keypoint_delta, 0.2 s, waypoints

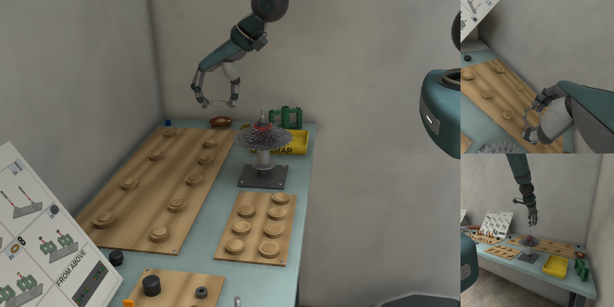R -46 333 952, -2 100 0, -98 -2 19, 45, tips 15 16 124, 24 75 125, 7 76 125. Base. Camera 533, -2 44 90, 100 5 0

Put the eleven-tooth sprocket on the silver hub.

R539476505487499500517501497t501505499i499498499m500499500 B500500500
